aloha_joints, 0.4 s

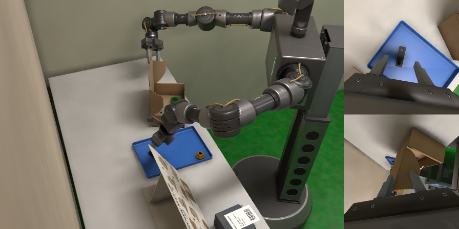R joints 88 9 -127 16 -32 91 10, 698 -157 194, -19 81 -56, -75 -49 -45, 46. L joints 101 48 -122 96 -44 0 -78, 603 336 99, 31 -22 -93, -58 -81 0, 69. Torso joints 713. Base. Camera 413 1512 1370, 8 -73 -68, -99 -12 1
[1.765, 0.839, -2.124, 1.671, -0.774, 0.008, -1.360, 0.63, 1.535, 0.158, -2.220, 0.280, -0.560, 1.595, 0.174, 0.42, 0.713, 0.000, 0.000, 0.000]

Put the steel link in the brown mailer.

[1.614, 0.773, -2.125, 1.543, -0.665, -0.015, -1.424, 0.44, 1.541, 0.161, -2.217, 0.291, -0.582, 1.588, 0.154, 0.42, 0.713, 0.000, 0.000, 0.000]
